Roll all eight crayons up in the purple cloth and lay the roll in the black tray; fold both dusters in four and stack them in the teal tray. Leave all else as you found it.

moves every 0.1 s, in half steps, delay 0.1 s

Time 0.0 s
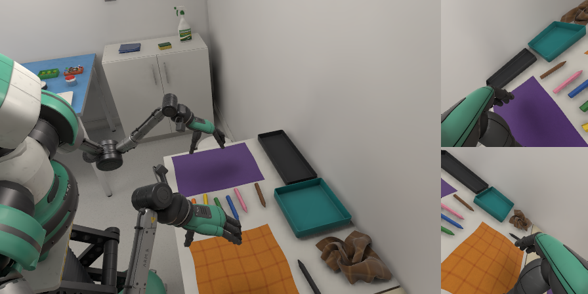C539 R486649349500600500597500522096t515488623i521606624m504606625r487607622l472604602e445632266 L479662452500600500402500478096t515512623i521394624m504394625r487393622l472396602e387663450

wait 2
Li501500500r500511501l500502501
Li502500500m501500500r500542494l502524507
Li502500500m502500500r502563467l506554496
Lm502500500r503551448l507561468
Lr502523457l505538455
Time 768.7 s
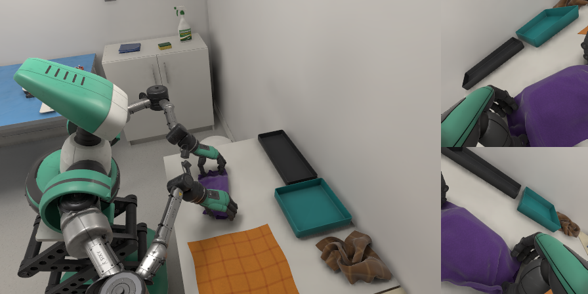C539 R489695405502600509599497512046t515516624i521577625m504577625r487578622l472580609e442650314 L482694454505600492402504482046t515483624i521423626m504423626r487422622l472420610e422651533

hold
hold
R498504500t501502500i500498500m500498500r500497500l500498500 L498502500t500498500i500502500m500503500r500502500l500501500
R496504499t501506499i500497500m500499500r500494500l500494500 L496504499t501491499i500505499m500503499r500506500l500507500
R494504499t502517497i500492499m501496499 L494502499t501481496i500511498m500505498r500506500
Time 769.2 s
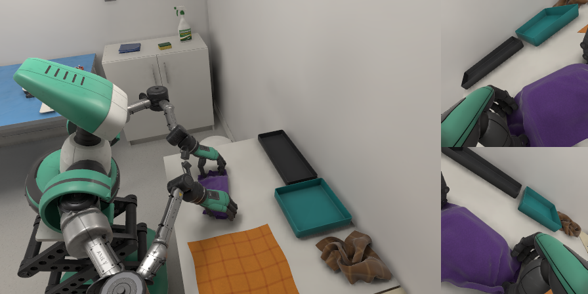C539 R489696405502600509599497512045t514517624i521577625m504577625r487577622l472580609e442650314 L482696454506600492402504482045t515483624i521423626m504423626r487423622l472420610e422652533

R494504499t503527494i499487498m501493499r500496500l500496500 L494502499t502472492i499516497m500508498r500505500l500506500
R494504499t502525493i499486497m500492499r500497500l500497500 L496502499t502477493i499514497m500508498r500504500l500504500
R494502499t501518494i500488497m500492499r500495500l500495500 L494500501t502485495i500510498m500508499r500505500l500505500
R494502499t501510497i500490498m500493499r500494500l500493500 Lt501492498i500508498m500506499r500506500l500506500
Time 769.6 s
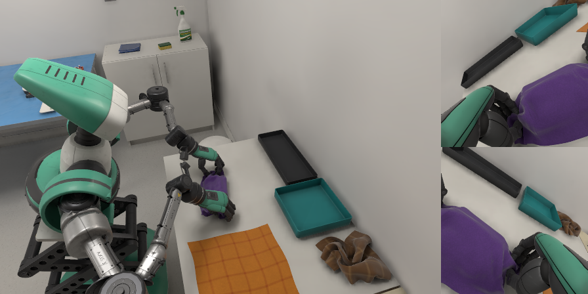C539 R488696405503600509599496512011t517541619i520565624m504570624r487571622l472574609e441651314 L481696453505600492402504482008t517457618i520437623m504432623r487430622l472428610e422652533

R494500499m500494500r500494500l500494500 L496498499i500507499m500506500r500506500l500506500
R494500499t500506498i500492498m500495500r500495500l500495500 L496498499t500494498i500508498m500505500r500505500l501505500
R494500499t500507498i500491498m500495500r500495500l500495500 L494500499t500493498i500509498m500504500r500504500l501504500
R494500499t501508497i500490498m500496500r500496500 L494500499t500491497i499510497m500504500r500504500l500504500
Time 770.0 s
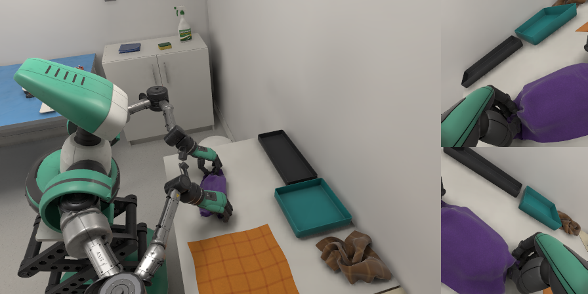C539 R487696405503600509599496512000t517547618i521561623m504562623r487564622l472566610e441651313 L479696453505600492402504482000t517454618i521440623m504439623r487437622l472435610e422652533

R494500499t501509497i499489497m500496500r500496500l500496500 L494500499i499511497r500504500
R494502499t501511496i499488496m500495499r500497500l500497500 L494500499t501490496i499512496m500504499l500503500
R496502499i499488496m500495499r500497500l500497500 Lt501489496i500513496m500504499r500503500l500503500
R496502499t501512495i499487496m500495499l500497500 L496500499i500514496m500504499
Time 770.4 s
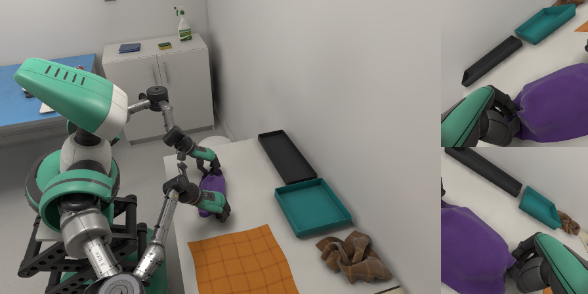C539 R485696404503600509599496512000t517547619i521560624m504560624r487559622l472561610e440650313 L478696453505600492402504482000t517453619i521439624m504442623r487441622l472439610e421652533

R494502499i499486495r500498500 L496500499t501488495r500502500
Rt501513494i500485495m500494498r500498500 L496500499t501488494i499515495m500504499r500502500l500502500
R496502499l500499500 L496500499t501487494i498516494m501504499r500502500
Lr500502500l500502500
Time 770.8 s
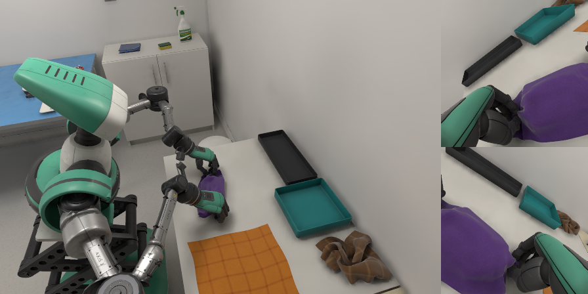C539 R485696404503600509599496512000t517547620i520561625m504559624r487556622l472558610e440650313 L478696453505600492402504482000t517452619i522439625m504444623r487444622l472442610e421652533

Rt501514493m500494498r500499500l500499500 Lm500504499
Ri499485494 Lt502487494i499517494r500501500
Rr500499500l500499500 Ll500501500
Rt500514494 Lt502486494m501504498r500501500
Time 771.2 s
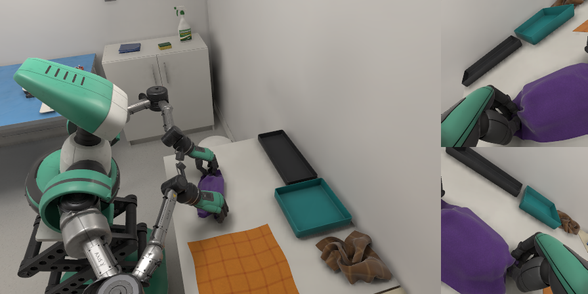C539 R484696404503600509599496512000t518547620i522560625m504557624r487555622l473557610e440650313 L477696453505600492402504482000t516452620i521439625m504444624r487446622l472444610e421652533

Ri498484495m501496499r500499500l500499500 Lm501505498
Ri498484494 Li499518494r500501500l500501499
Rt500515493r500499500l500499500 Lt502485493r500501500
Ri499483494m500496499r500498500l500498500 L500502500r500501500l500501500
Li499519493m500506498r500501500l500501500
R500498500 L500496500500500502500r500501500
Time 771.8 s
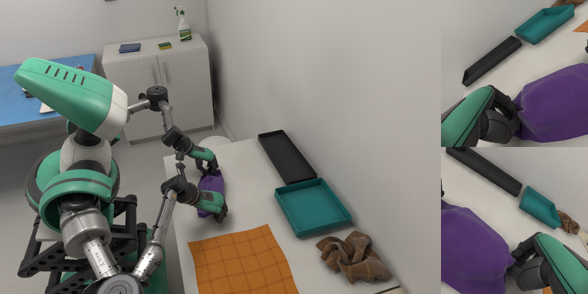C539 R484696404503600509599496512000t518547620i522560626m505554623r487553622l473555610e440650313 L477696453506600492402504482000t516453620i521439626m504445624r487447622l472445609e421652533

R502492500501500502500t501516492i498482493 L502492500t502484492
R504488501l500499500 L504488501498500501500t502483492m501506497r500501500l500501500
R504486501501500502500r500499500 L502486499498500501500
R501486502 L502484499498500501500i499519493
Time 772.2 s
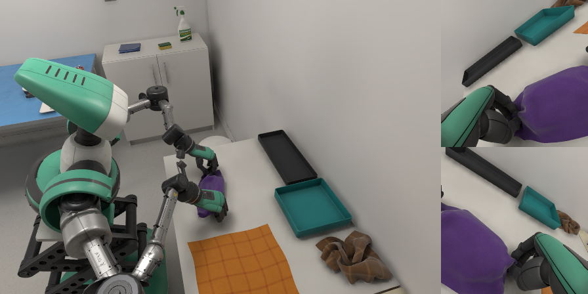C539 R485694404501600510599498512000t517547620i521560626m504553623r487552622l473554610e440650313 L478694453504600491402503482000t516453621i521440626m504446625r487449622l472447609e421652533

R501486502501500502500m500496498 L502486500498500501500
R502486500 L504488501498500501500
R504486501501500502500 L504486499498500501500i499520492r500501500e502488499
R503488503e502490499 L502486499498500501500
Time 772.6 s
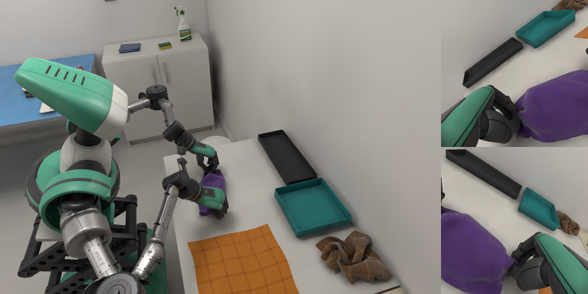C539 R485691405500599511599499512000t517547620i520560626m504553623r487551622l473553610e440649313 L478691453503599489402501482000t516453621i521440627m504446625r487449622l472447609e421651533

R501488502502500500500 L502488500
R500492500 L502492500
R500496500
hold
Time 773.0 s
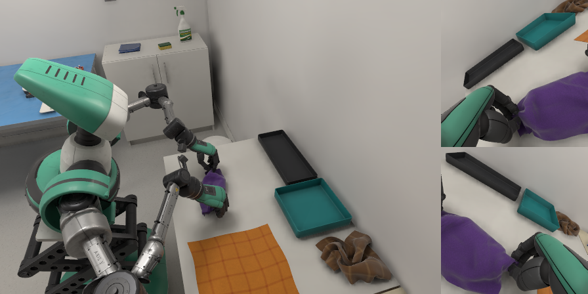C539 R485689405499599512599500512000t517547620i520560626m504553623r487551622l473553610e441648313 L479689452503599488402500482000t516453621i521440627m504446625r487450622l472447609e421649533

R500500500
hold
hold
hold
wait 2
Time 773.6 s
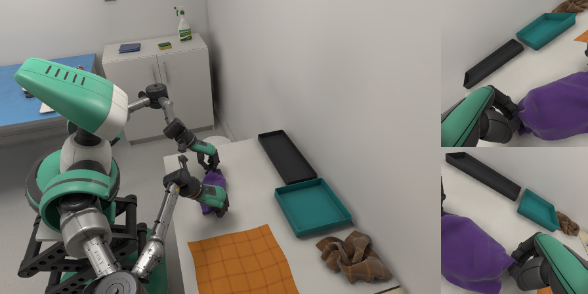C539 R486690405499599512599500512000t517547620i520560626m504553623r487551622l473553610e441648313 L479689452503599489402501482000t516453621i521440627m504446625r487450622l472447609e422649533

R502494500 L500494500
R502488500 L500488500
R502484500 L500486500
R503486503 L500486500
R503486503 L502486500
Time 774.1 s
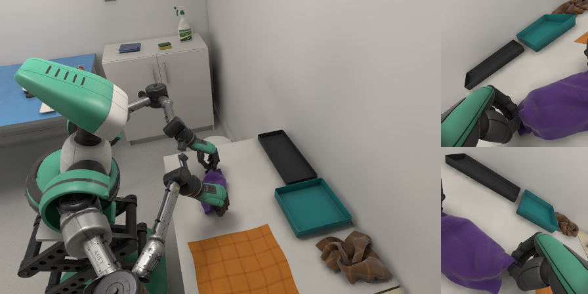C539 R486688405499599512599500512000t517547620i520560626m504553623r487551622l473553610e441647313 L479687452503599489402501482000t516453621i521440627m504446625r487450622l472447609e422648533

R502486500 L502484500
R502486500 L500484500
R504486501 L500486500
R504484501 L500486500
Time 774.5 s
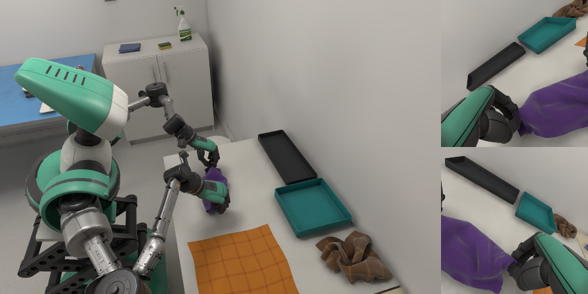C539 R487685406499599512599500512000t517547620i520560626m504553623r487551622l473553610e442647314 L479685452503599488402501482000t517453621i521440627m504446625r487450622l472447609e422647533

R502484500 L500486500
R502486500 L500486500
R502488500 L500486500
R502492500
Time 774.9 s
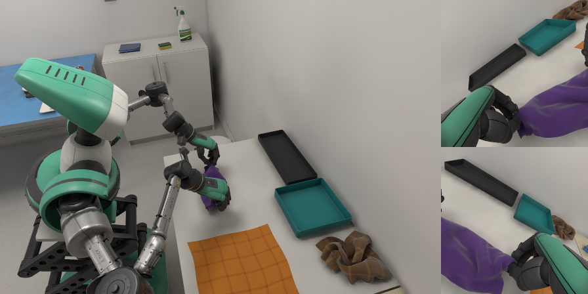C539 R487682406499599512599500512000t517547620i520560626m504553623r487551622l473553610e442646314 L479681452503599488402500482000t517453621i521440627m504446625r487450622l472447609e422646533

L500496500
R500498500
hold
hold
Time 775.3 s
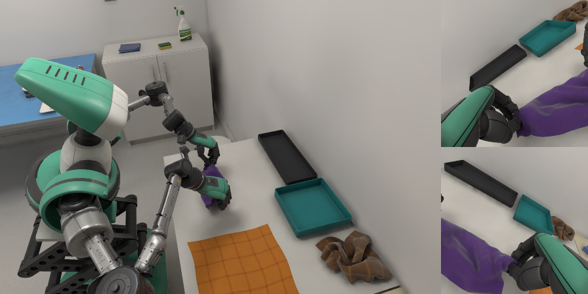C539 R488681406499599512599500512000t517547620i520560626m504553623r487551622l473553610e443646315 L480680452503599488402500482000t517453621i521440627m504446625r487450622l472447609e422646533

hold
hold
hold
hold
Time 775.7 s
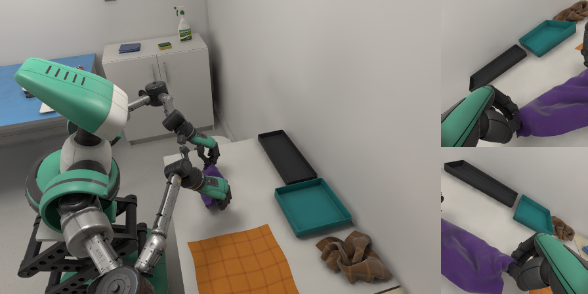C539 R488681406499599512599500512000t517547620i520560626m504553623r487551622l473553610e443646315 L480680452503599488402500482000t517453621i521440627m504446625r487450622l472447609e422646533

hold
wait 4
R500492500 L500492500
R502486500 L502486500
R504482501 L502484500
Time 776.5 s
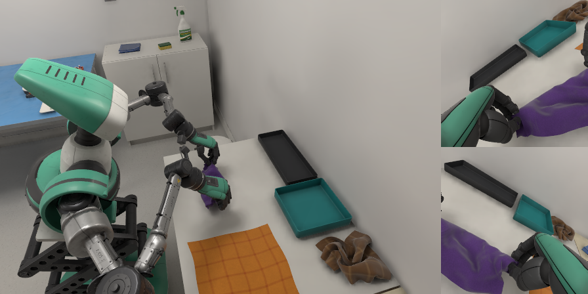C539 R488681406499599512599500512000t517547620i520560626m504553623r487551622l473553610e443646315 L480680452503599488402500482000t517453621i521440627m504446625r487450622l472447609e422645532

R504484501 L500484500
R501484502 L500484500
R502484500 L500484500
R504484501 L500484500
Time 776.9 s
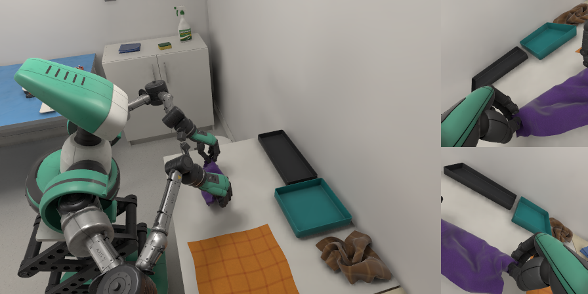C539 R489677406499599512599500512000t517547620i520560626m504553623r487551622l473553610e444645315 L480677452503599488402500482000t517453621i521440627m504446625r487450622l472447609e423644532

R504484501 L502484500
R504484501 L502484500
R502484500 L500484500e500486498
R502482500 L500484502
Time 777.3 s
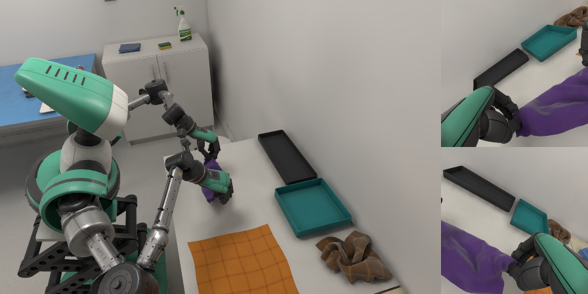C539 R490674407499599512599500512000t517547620i520560626m504553623r487551622l473553610e445644316 L480674452503599488402500482000t517453621i521440627m504446625r487450622l472447609e423643532

R504482501 L501484502
R504484501 L502484500
R502486500 L500484500
R500490500 L500490500
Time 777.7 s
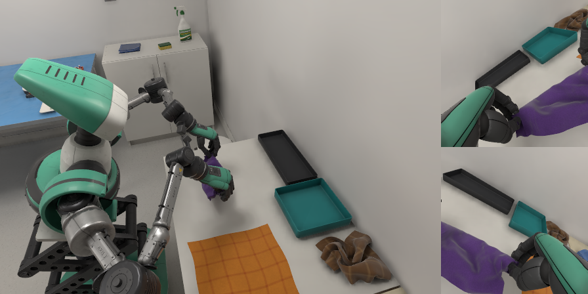C539 R490671407499599512599500512000t517547620i520560626m504553623r487551622l473553610e446643317 L481670453503599488402500482000t517453621i521440627m504446625r487450622l472447609e423641532

hold
R500498500
hold
hold
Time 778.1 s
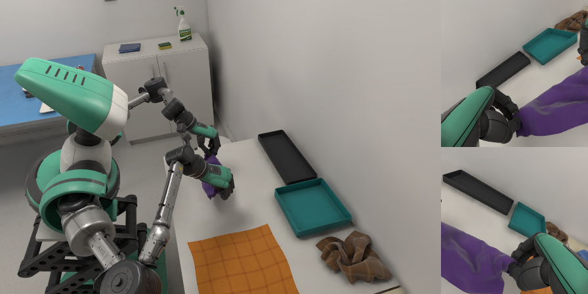C539 R490669407499599512599500512000t517547620i520560626m504553623r487551622l473553610e446643317 L481669453503599488402500482000t517453621i521440627m504446625r487450622l472447609e423640531

hold
hold
hold
hold
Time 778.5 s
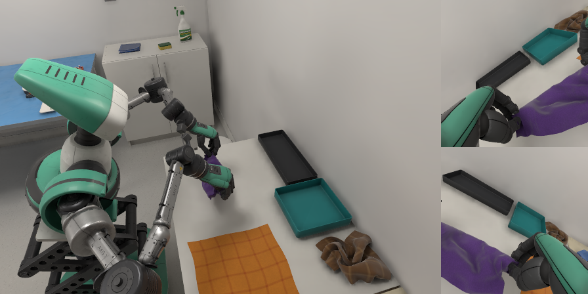C539 R491669407499599512599500512000t517547620i520560626m504553623r487551622l473553610e446643317 L481669453503599488402500482000t517453621i521440627m504446625r487450622l472447609e423640531

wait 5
R502498500 L501498502
R504498501 L503498503
R507498504 L507496504
R511498507 L511496507
R514496510500498498500 L514496510500500498500
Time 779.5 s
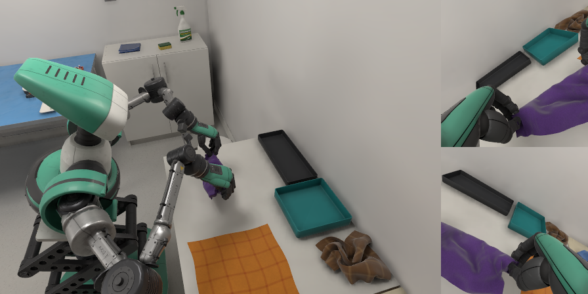C539 R492669407499599512599500512000t517547620i520560626m504553623r487551622l473553610e446643318 L482669453503599488402500482000t517453621i521440627m504446625r487450622l472447609e423640532

R518494512501498496500 L518496512
R523494514501500496500e513494513 L521494515501500496500
R527496517501500496500e515492516 L527494517
R530492520501500496500 L531494518499500496500
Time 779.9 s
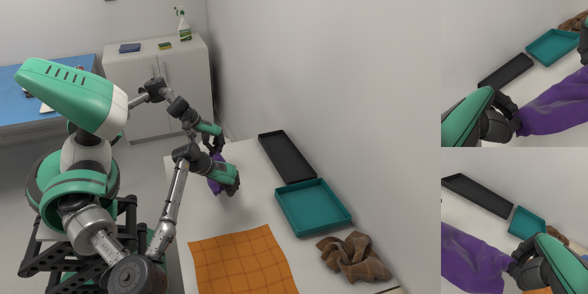C539 R496669410500599512599498513000t517547620i520560626m504553623r487551622l473553610e449643320 L486668456504599489402502482000t517453621i521440627m504446625r487450622l472447609e423641532

R532492520501500496500 L532494520499500496500
R536494521501500494500 L534494522501500494500
R540494524501498494500 L538492523501498494500
R541494526501498494500 L541494526501498494500
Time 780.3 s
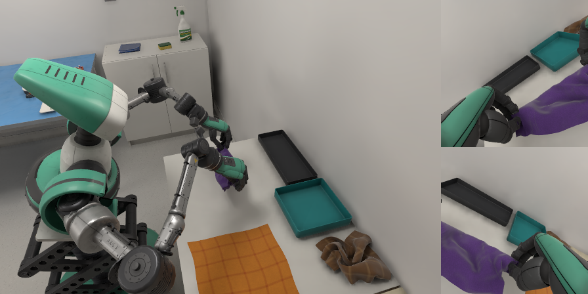C539 R503668414503599513599495513000t517547620i520560626m504553623r487551622l473553610e453642325 L493667460507599489402505482000t517453621i521440627m504446625r487450622l472447609e422641533

R543492527501500494500 L543494527499500494500e498496501
R544492529501500494500 L544494529499500494500
R548492530502498492500 L546492530501500494500
R550496530502498492500 L548494530502500492500
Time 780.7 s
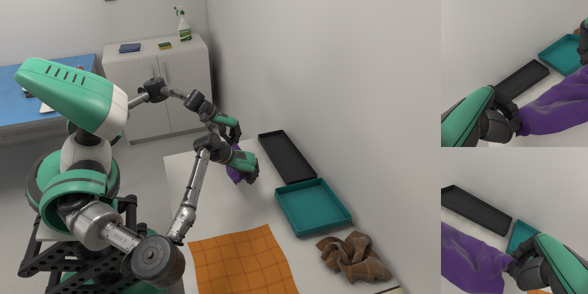C539 R513666420507599514599492514000t517547620i520560626m504553623r487551622l473553610e458642332 L503666466511599489402509481000t517453621i521440627m504446625r487450622l472447609e422641533

R551496529502500492500e519496533 L550494530500500492500
R550496530504500493500e518494535 L550496530500498492500
R552494531502498492500 L550496530502498492500
R552496531502498492500 L552500531501500494500
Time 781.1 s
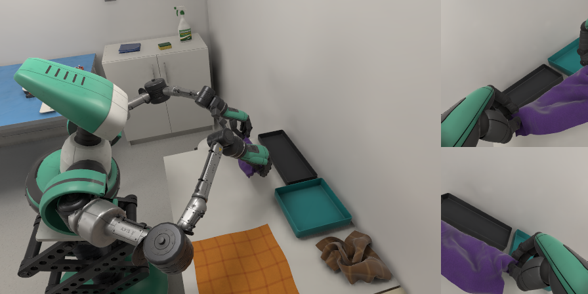C539 R525666427511598515598487515000t517547620i520560626m504553623r487551622l473553610e463642339 L514665473516598490403514481000t517453621i521440627m504446625r487450622l472447609e423642532

R552498533502500492500 L552500533499500494500
R552500533502500492500 L550500532500498492500
R550500532504498493500 L550500530502498492500e509498490
R548498530504498493500 L548500530502500492500
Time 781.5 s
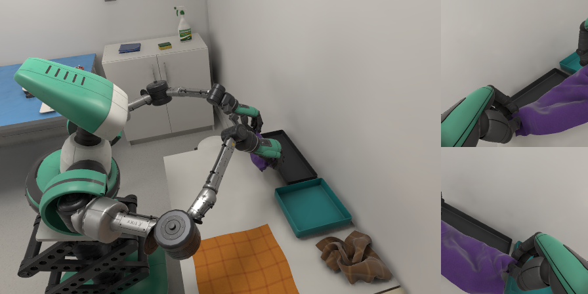C539 R535666433515598516597483516000t517547620i520560626m504553623r487551622l473553610e467643349 L525665479519598490403517481000t517453621i521440627m504446625r487450622l472447609e425643529

R549500528502500492500 L547500528500500492500
R547500528502500492500e509496539 L544504529499498494500
R545500527502500492500 L545504527501498494500
R543500527502500492500 L542502524501500494500
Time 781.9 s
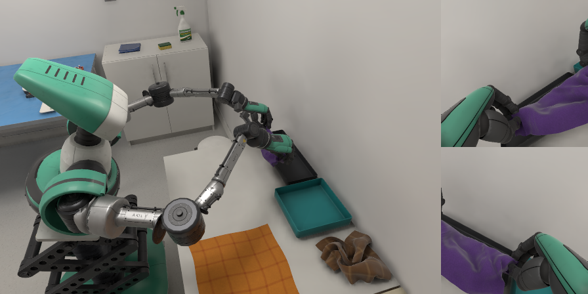C539 R548666441519597517596478517000t517547620i520560626m504553623r487551622l473553610e469643358 L537666486525596491405522480000t517452621i521440627m504446625r487450622l472447609e428644526

R540502524502498492500 L538502523501500494500
R538502523 L536502523499500494500
R534500520503500495500 L534502520499500494500
R530500520503500495500 L530504520501498494500
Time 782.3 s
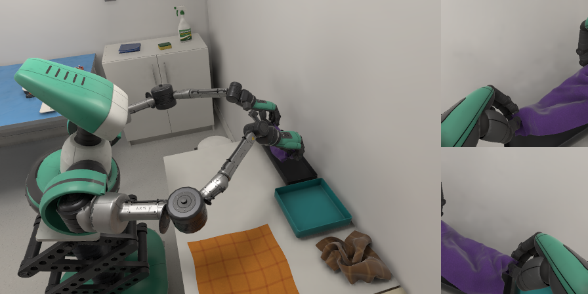C539 R557667446523596518595474518000t517548620i520560626m504553623r487551622l473553610e470643367 L546667492528596491405526481000t517452621i521440627m504446625r487450622l472447609e431645522

R527500517501500494500 L527504517
R523500514 L523500514501500496500
R520500511501500496500 L518500512501500496500
R516500510 L514500510
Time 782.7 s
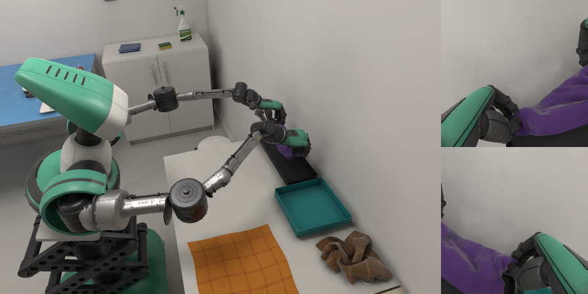C539 R563668450525595519594471517000t517548620i520560626m504553623r487551622l473553610e470643375 L553668496531595492406529480000t517452621i521440627m504446625r487450622l472447609e434645518

R513500507 L513500507500500498500
R509498504500500498500 L509498504
R503496503 L503498503500500498500
R501496502500500498500
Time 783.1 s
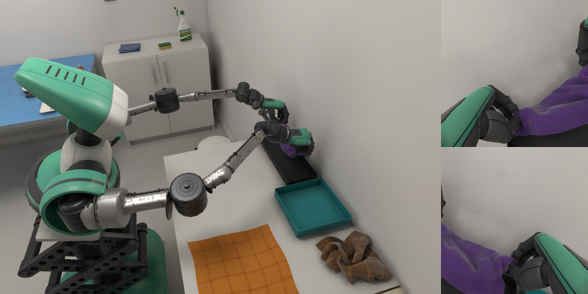C539 R566669452526594519594470518000t517548620i520560626m504553623r487551622l473553610e470643379 L556668497532594492407530481000t517452621i521440627m504446625r487450622l472447609e436645515

hold
R498498500
hold
hold
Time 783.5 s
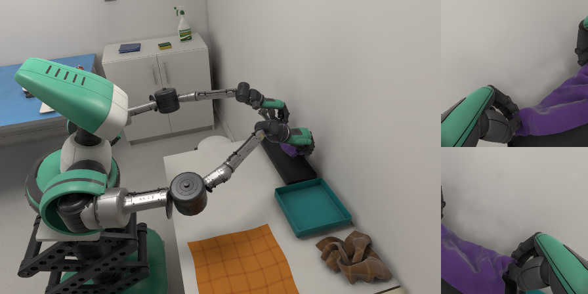C539 R567668453527594520594470518000t517548620i520560626m504553623r487551622l473553610e470643380 L556668498532594492407530481000t517452621i521440627m504446625r487450622l472447609e435645516

hold
hold
L500496500
R498496500
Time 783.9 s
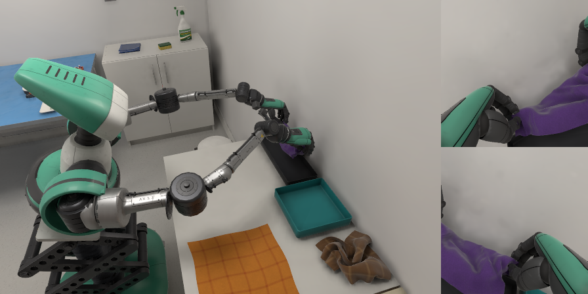C539 R567668452527594520594470518000t517548620i520560626m504553623r487551622l473553610e470643380 L556668498532594492407530481000t517452621i521440627m504446625r487450622l472447609e435645516

L498496500
hold
hold
hold
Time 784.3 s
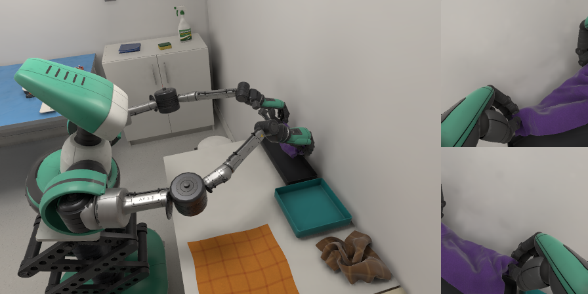C539 R567668452527594520594470518000t517548620i520560626m504553623r487551622l473553610e470643379 L556668498532594492407530481000t517452621i521440627m504446625r487450622l472447609e435645516

hold
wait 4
R500510500 L500510500
R500522500 L500522500e500504502
R502528500 L502528500
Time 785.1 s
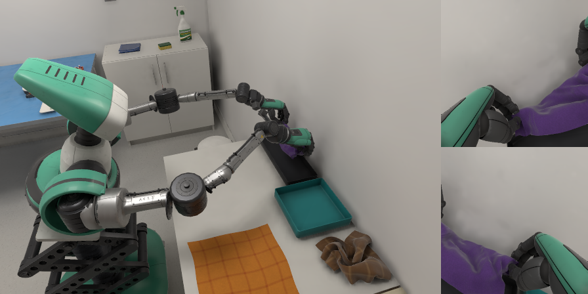C539 R567670452527594520594469518000t517548620i520560626m504553623r487551622l473553610e470644380 L556670498532594492407530481000t517452621i521440627m504446625r487450622l472447609e435646516

R502526499 L502524500
R500522500 L500522500
R500518500 L498518500
R500518500e500502498 L498516500
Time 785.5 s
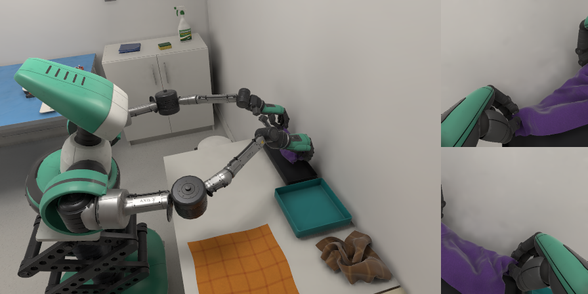C539 R567675453527594520594469518000t517548620i520560626m504553623r487551622l473553610e470647379 L556675498532594492407530481000t517452621i521440627m504446625r487450622l472447609e435648516

R498518500 L500518500
R500516498 L500518500
R500516500 L500516500
R498514500 L498514500
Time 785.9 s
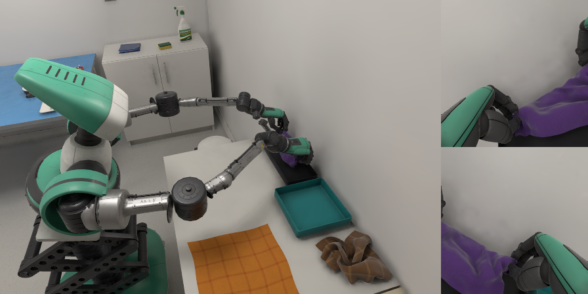C539 R567680452527594520594469517000t517548620i520560626m504553623r487551622l473553610e470648379 L557679498532594492407530481000t517452621i521440627m504446625r487450622l472447609e435650516

R496510499 L498512500
R499508498 L498510500
R499508498 L496510501
R498510500 L496510501
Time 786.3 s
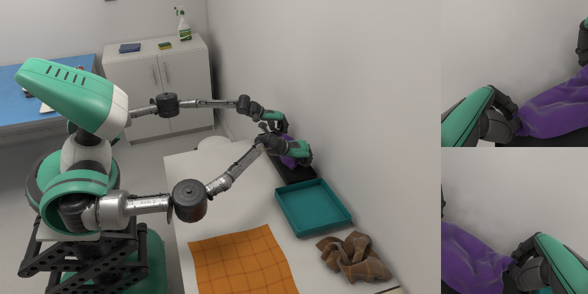C539 R567682452527594520594469518000t517548620i520560626m504553623r487551622l473553610e470649379 L556682498532594492407530481000t517452621i521440627m504446625r487450622l472447609e435651516

R498510500 L498510501
R496510499 L498508500
R497508497 L496508499
R497508497 L496506499
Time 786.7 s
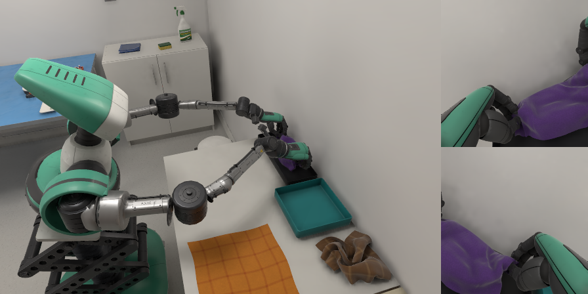C539 R567685452527594520594469517000t517548620i520560626m504553623r487551622l473553610e470650378 L556685498532594492407530481000t517452621i521440627m504446625r487450622l472447609e435652517

R496508499 L496506501
R496508499 L496508501
R497508497 L496510499
R497508497 L496508499
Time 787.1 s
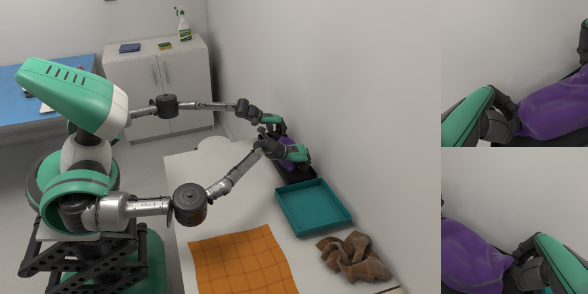C539 R566687452527594520594469518000t517548620i520560626m504553623r487551622l473553610e470651377 L555687498532594492407530481000t517452621i521440627m504446625r487450622l472447609e434653517

R497508497 L496508499
R496504499
hold
hold
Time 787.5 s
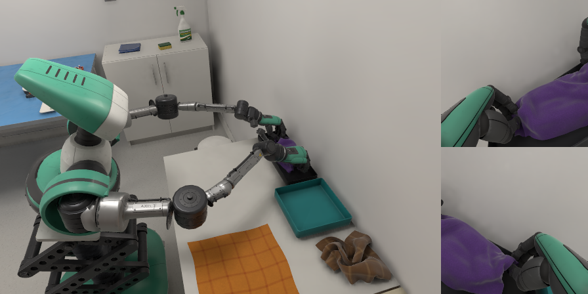C539 R566688451527594520594469518000t517548620i520560626m504553623r487551622l473553610e470652376 L555688498532594492407530481000t517452621i521440627m504446625r487450622l472447609e433654518

L498498500
hold
hold
hold
hold
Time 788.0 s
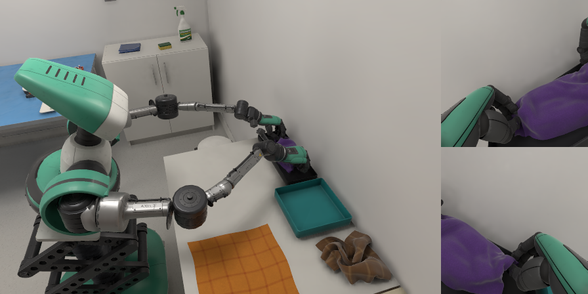C539 R565688451527594520594469517000t517548620i520560626m504553623r487551622l473553610e470652376 L554688498532594492407530481000t517452621i521440627m504446625r487450622l472447609e433654518

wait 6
R499504498500500502500 L498502500
R497508497497500503500 L496506499499500504500
R497508497497500503500 L496508501501500506500
R497508497497498503500 L498506501501500504500
R497508497497498503500 L496506499501500504500
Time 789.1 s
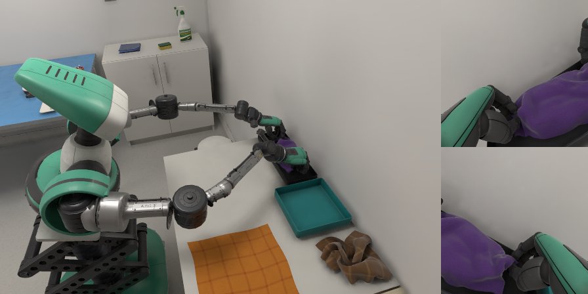C539 R565690451525595518594471518000t517548620i520560626m504553623r487551622l473553610e470653376 L554690498530595492406528481000t517452621i521440627m504446625r487450622l472447609e434654518

R497508497499500504500 L496506499501500504500
hold
L498500500
hold
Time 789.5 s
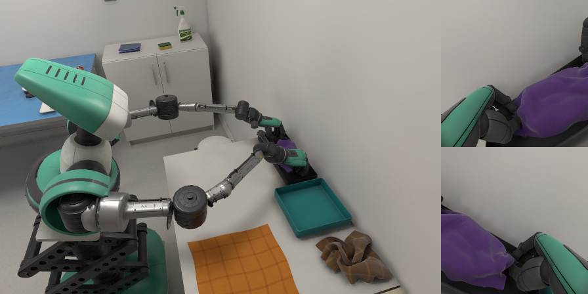C539 R564692450523596518595474519000t517548620i520560626m504553623r487551622l473553610e470653376 L553691498528596493405526481000t517452621i521440627m504446625r487450622l472447609e434655517

hold
hold
hold
L500500500
hold
L500500500
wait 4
R502500500t501515493i500483494m500497499r500501500 L502498500t501484493i499519493r500499500
